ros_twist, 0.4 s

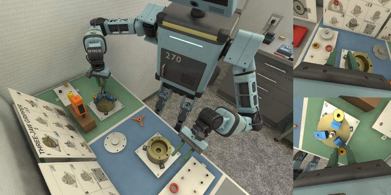R 369 -358 143, 0 0 -100, 39 -92 0, 24. L 522 206 151, 74 -21 -64, -27 -96 0, 32. Base. Camera 814 197 771, -60 -33 -73, -53 84 5

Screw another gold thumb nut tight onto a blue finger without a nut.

right_twist: {linear: {x: 0.000, y: -0.002, z: -0.022}, angular: {x: 0.00, y: 0.01, z: 0.00}}
right_gripper: {position: 0.000}
left_twist: {linear: {x: 0.000, y: 0.000, z: 0.000}, angular: {x: 0.00, y: 0.00, z: 0.00}}
left_gripper: {position: 0.032}
cmd_vel: {linear: {x: 0.000, y: 0.000}, angular: {z: 0.000}}
